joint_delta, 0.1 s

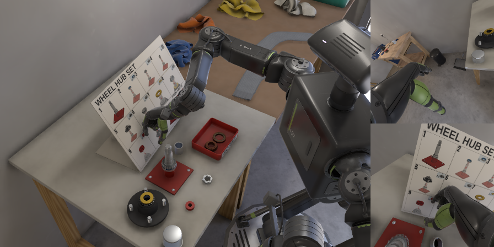R joints 94 46 -94 117 -129 91 -57, 518 -188 95, 22 20 -95, 70 -72 1, 28, tips 15 17 125, 15 76 125, 6 44 74, -10 40 66, -21 39 60. L joints 50 73 -11 122 77 -101 34, 400 362 224, 0 0 -100, -100 0 0, 96, tips 15 12 123, 21 -106 124, 4 -106 125, -13 -107 122, -28 -104 102. Torso joints 337. Base. Camera 539 612 989, -11 -68 -72, -99 16 0

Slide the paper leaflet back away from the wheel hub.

R500510504462503470457501t500500500m500500499r500500500l501500499 L504498498498500497499500 T499 B500500500
